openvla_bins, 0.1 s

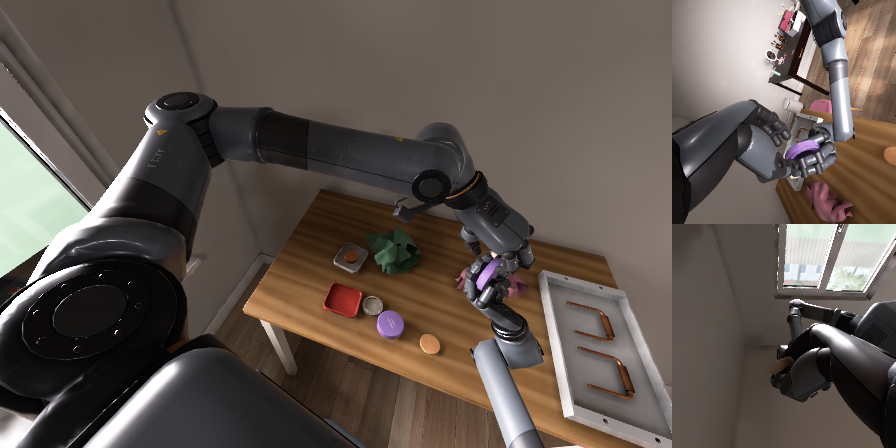R 314 74 510, 10 -95 -28, -99 -7 -11, 8, tips 22 36 122, 24 56 122, 6 65 122, -14 42 53. L 270 57 451, 38 49 78, -63 -48 61, 31, tips 17 -23 124, 26 -71 125, 6 -71 125, -13 -40 66. Camera 721, 0 -69 -73

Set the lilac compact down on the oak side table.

128 128 130 123 124 133 0 128 128 128 128 128 128 128 128 128 128 128 128 128 128 128 128 128 128 84 128 128 128 128 128 128 128 128 128 128 128 128
